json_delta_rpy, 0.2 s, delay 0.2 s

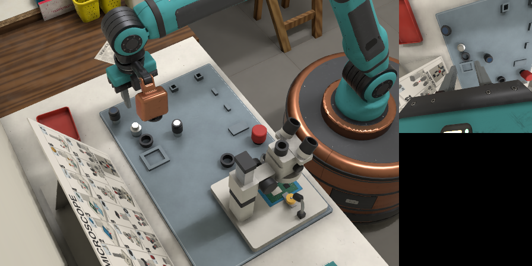R 860 -80 168, -1 1 -100, -100 1 1, 42. Camera 1164 743 1183, -30 -51 -80, -85 53 -2

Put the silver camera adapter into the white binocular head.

{"arm": {"position": {"x": 1.1, "y": -1.9, "z": -20.8}}}
